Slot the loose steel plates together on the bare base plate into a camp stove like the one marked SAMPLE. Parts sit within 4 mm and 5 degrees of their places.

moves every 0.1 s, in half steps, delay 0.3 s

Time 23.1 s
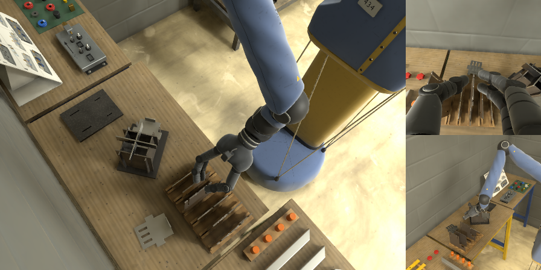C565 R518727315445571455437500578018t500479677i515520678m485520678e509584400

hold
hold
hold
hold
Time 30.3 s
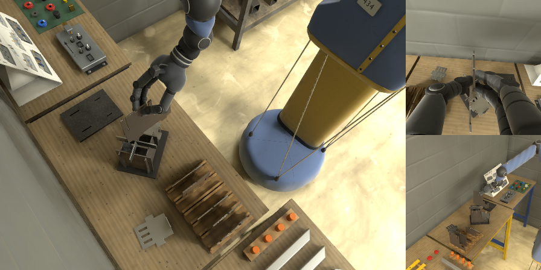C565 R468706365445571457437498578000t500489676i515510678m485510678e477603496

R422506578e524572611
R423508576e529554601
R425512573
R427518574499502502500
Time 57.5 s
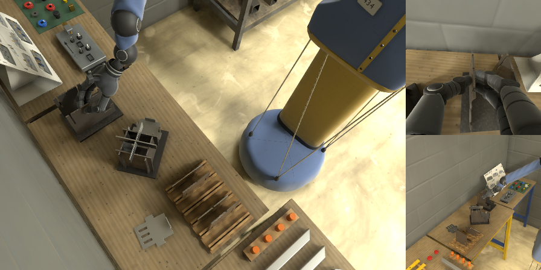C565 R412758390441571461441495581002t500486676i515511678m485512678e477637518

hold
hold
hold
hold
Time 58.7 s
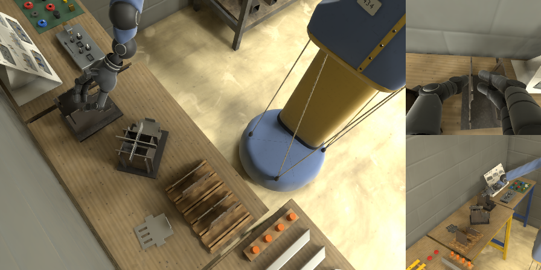C565 R412749390441571461441495581018t500479677i515520678m485520678e478634521

R591478435504500495500e484474428
R592482433503500495500
R594486434503498495500
R594488434505498494500
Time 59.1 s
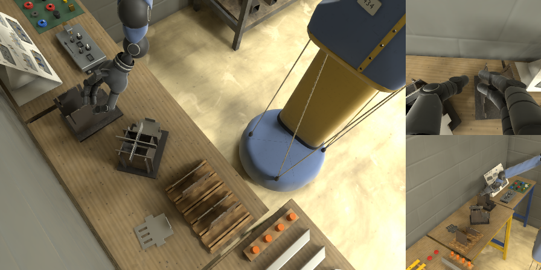C565 R426738380443572462441496580018t500479677i515520678m485520678e477629514

R593490436505500494500e490480406
R594490434505500494500e493478403
R594492434505498494500e496484403
R593494436503498493500e499486400
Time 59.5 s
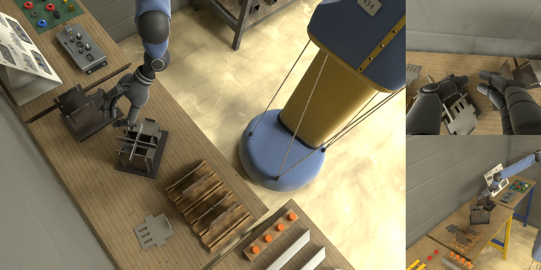C565 R445736367446575462440496580018t500479677i515520678m485520678e474625498

R591494435503500493500e504486395
R591494435505500494500e507488397
R593496436505498494500e511490399
R593498436504498495500e515492400
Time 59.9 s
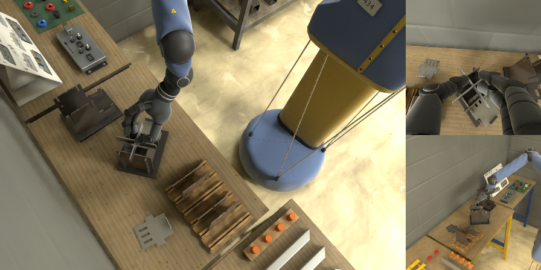C565 R464735353450578464439497579018t500479677i515520678m485520678e473620477

R593498436503500495500e519492400
R593498436503500493500
R591498435503498493500
R590500437504498495500
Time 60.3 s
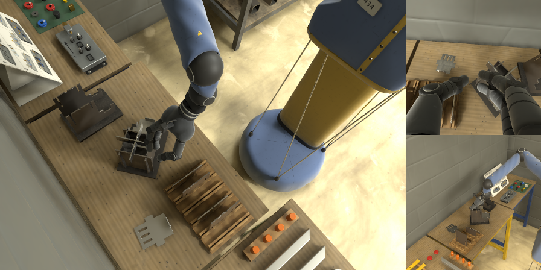C565 R481735341453581465438498578018t500479677i515520678m485520678e475617454

R592502438504498495500
R593502436e538502403
R593504436502500496500e542504405
R591506435502500496500e544508408
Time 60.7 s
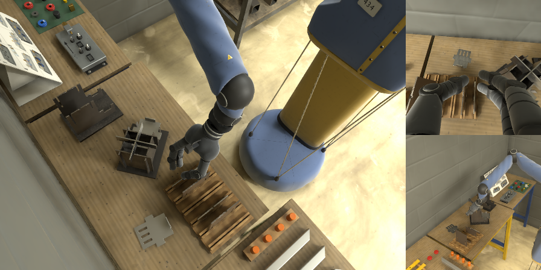C565 R502735325458584467437499578018t500479677i515520678m485520678e481616432

R589512439502500496500e547514412
R585514443e552498416
R569514453e553480426
R552514465500498500500e542486445
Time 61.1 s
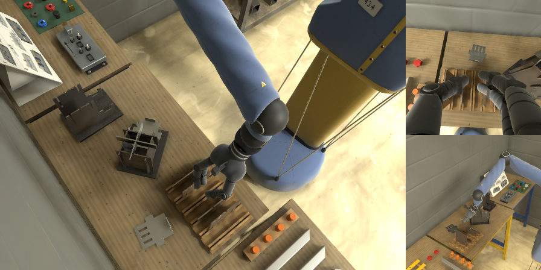C565 R521737312460586468437499578018t500479677i515520678m485520678e490616411

R535512479
R521512488
R512510494
R509508495
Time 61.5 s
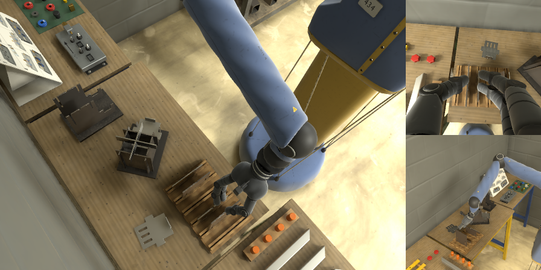C565 R535741301461587469437500577018t500479677i515520678m485520678e502614394

R506506496
R505504498
hold
hold
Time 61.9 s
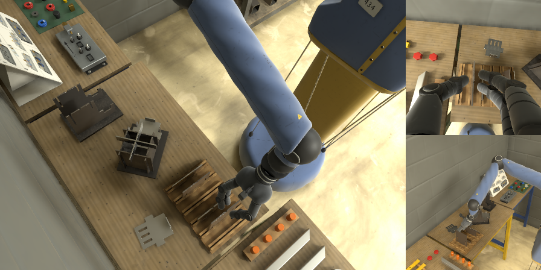C565 R538743299461587468436500577018t500479677i515520678m485520678e503616391

hold
hold
hold
hold
R504500502
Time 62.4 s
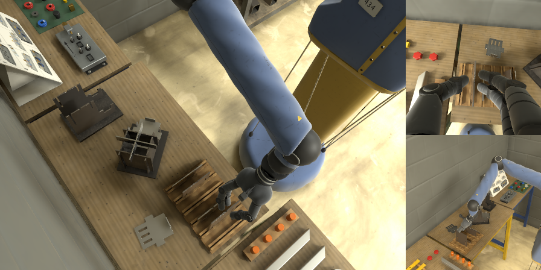C565 R538744299462587468436500577018t500479677i515520678m485520678e504616391

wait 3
R502510501
R502526501
R502542501
R502548501
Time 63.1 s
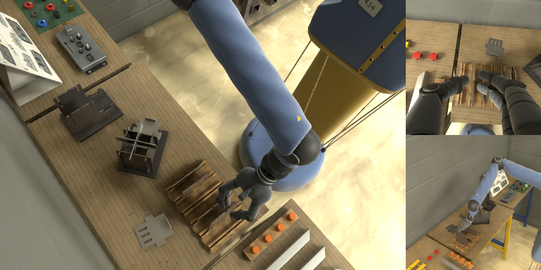C565 R538744299462587468436500577018t500479677i515520678m485520678e503617391

R502542501
R504532502
R503520499
R504512502
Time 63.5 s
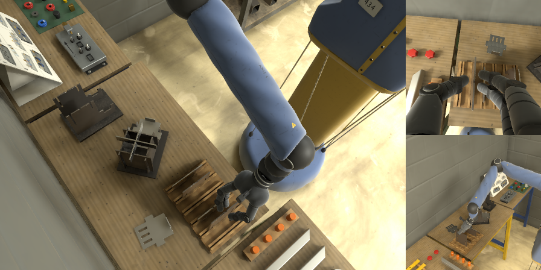C565 R538753299461587469436500577018t500479677i515520678m485520678e503622390

R504508502
R504504502
R503502499
hold
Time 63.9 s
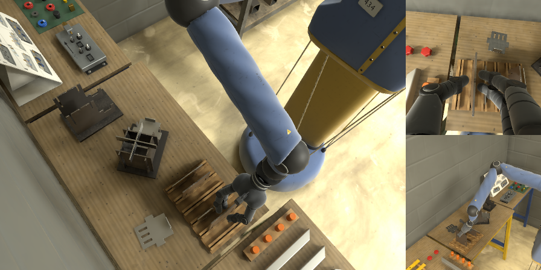C565 R538758299461587468436500577018t500479677i515520678m485520678e503627389

hold
hold
Rt500506500i500495500m500495500
hold
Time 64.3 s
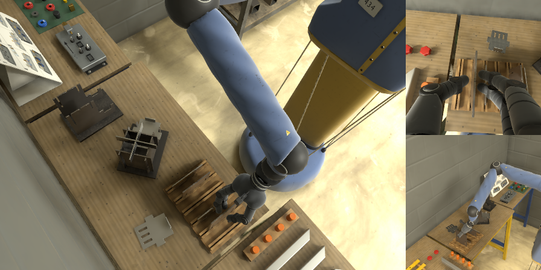C565 R538759299462587468436500577018t500479677i515520678m485520678e503627389

Rt500506500i500495500m500495500
Rt500506500i500494500m500494500
Rt500506500i500494500m500495500
Rt500506500i500494500m500494500
Rt500502499i500499499m500497499
